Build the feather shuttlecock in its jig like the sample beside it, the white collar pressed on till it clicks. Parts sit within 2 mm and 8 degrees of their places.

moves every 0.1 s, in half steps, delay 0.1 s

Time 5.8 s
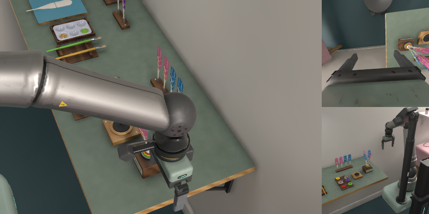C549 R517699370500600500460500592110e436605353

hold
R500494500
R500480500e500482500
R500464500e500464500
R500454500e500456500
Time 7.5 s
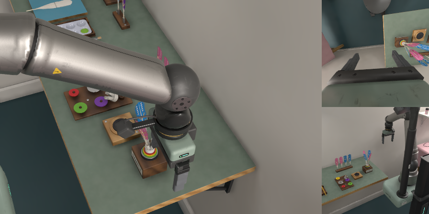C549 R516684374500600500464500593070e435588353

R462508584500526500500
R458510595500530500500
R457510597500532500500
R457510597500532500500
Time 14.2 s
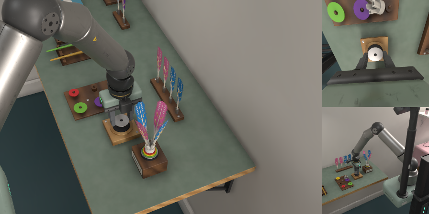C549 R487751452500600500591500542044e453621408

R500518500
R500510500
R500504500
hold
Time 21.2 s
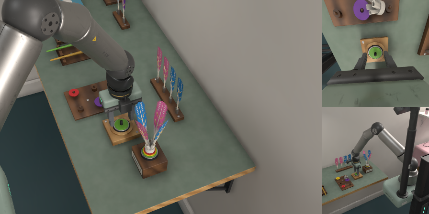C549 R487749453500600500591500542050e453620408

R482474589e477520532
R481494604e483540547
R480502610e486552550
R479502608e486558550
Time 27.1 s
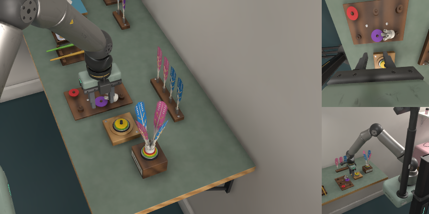C549 R470744466500600500591500542045e440619413

R423502563
R429508559e464522527
R437518554e471528527
R460538534e483534530
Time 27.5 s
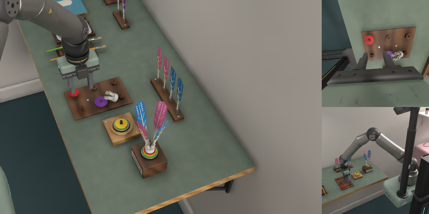C549 R454745479500600500591500542045e431623419

R481554516e496536528
R494548504e503530520
R499532502e505520510
R501514498e503508503
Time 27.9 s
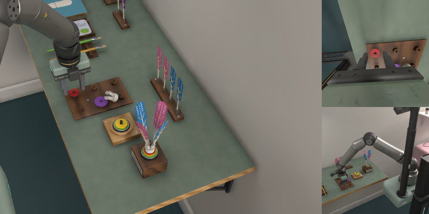C549 R448756484500600500591500542045e429631426

R501504498e502500501
hold
hold
R500500500500500500460
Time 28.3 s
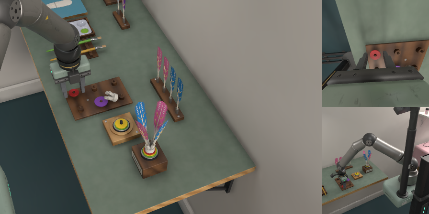C549 R448757484500600500591500542045e429631426

R500500500500500500460
R500500500500500500460
R500500500500500500490
R500498500500500500490
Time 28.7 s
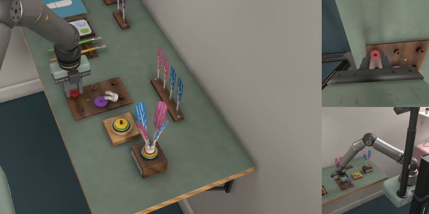C549 R448757484500600500591500542030e429631426

R500486500500500500490
R501470498
R507452492
R521442482
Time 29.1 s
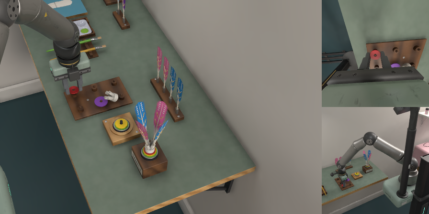C549 R448750483500600500591500542030e429627423

R548458462
R570482443
R580496434
R581500432
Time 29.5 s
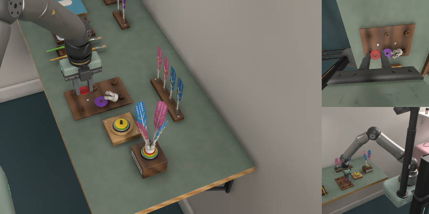C549 R462745472500600500591500542030e436620416

R583500433
R582500434
R579500436
R574502440e546494468
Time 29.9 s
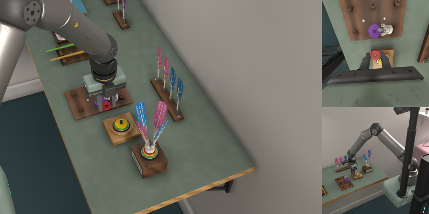C549 R480745458500600500591500542030e446618409

R550512459e537504482
R522522481e522512498
R507518494
hold
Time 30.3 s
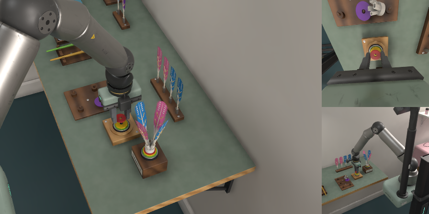C549 R487748452500600500591500542030e452619407

hold
hold
R500508500
R500514500
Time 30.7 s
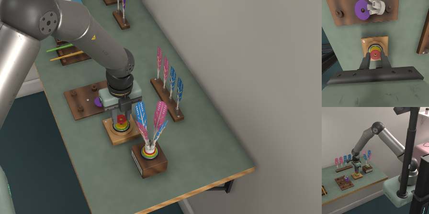C549 R487749452500600500591500542030e452619407

R502518501
R500518500
R500512500
hold
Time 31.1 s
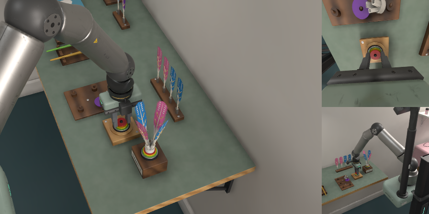C549 R488752452500600500591500542030e453621409

hold
R500500500500500500519
hold
hold
hold
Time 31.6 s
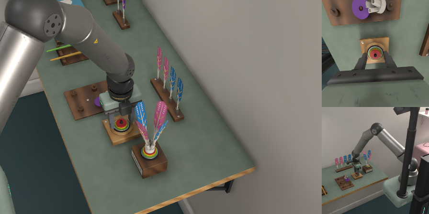C549 R488752452500600500591500542049e453622409

R500498500
R498484499498498499500
R496468499493490502500
R490464503479466509500
R487468506465440515500
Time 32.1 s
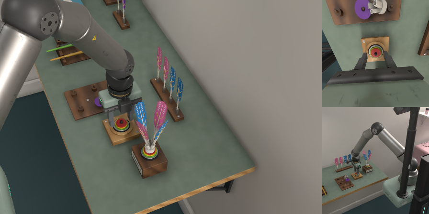C549 R487749452500600498589501545049e452620408

R485482505457426518500
R483492504456424520500
R487496506457426518500
R489496507455426517500
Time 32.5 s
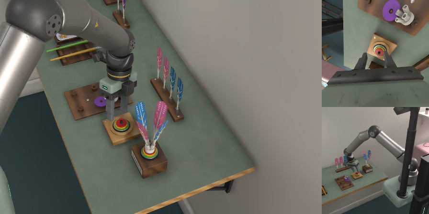C549 R484744453496594467554530579049e452628415

R489494507455426517500
R491494507457426518500
R493494508457426518500
R494496511455426517500
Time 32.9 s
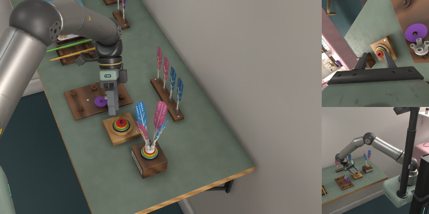C549 R482742455515576437493564576049e446642427

R494494515455424517500
R496494518457424518500
R496494518457426518500e467514515
R495496519455426517500
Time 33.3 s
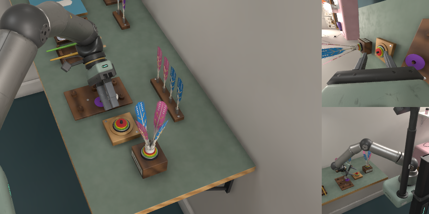C549 R481741458541559431454579540049e439648431

R494496521457426518500
R494496523457426518500
R493498525457426518500
R490500526457426518500
